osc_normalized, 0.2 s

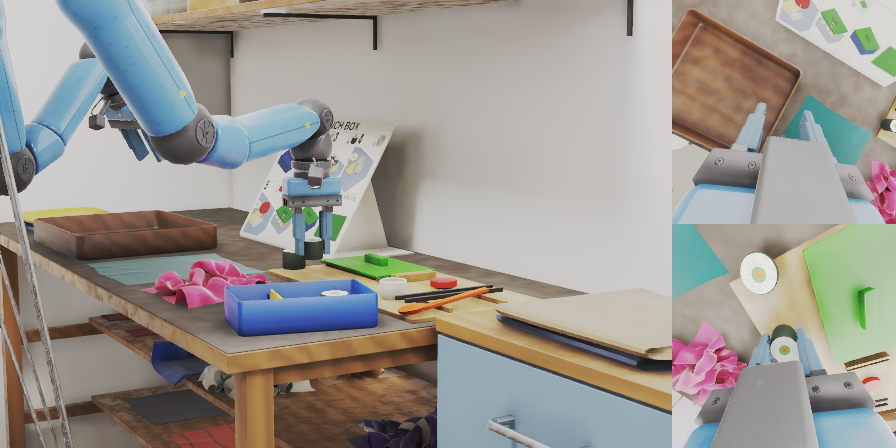R 587 -23 58, 0 0 -100, 95 -30 0, 36. L 480 402 205, 51 14 -85, 26 -97 0, 50. Base. Camera -428 -1612 344, 55 82 -13, 83 -56 -1

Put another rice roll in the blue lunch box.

[-0.027, -0.040, 0.085, 0.000, 0.000, 0.000, 0.26, 0.000, 0.000, 0.000, 0.000, 0.000, 0.000, -0.07, 0.000, 0.000, 0.000]
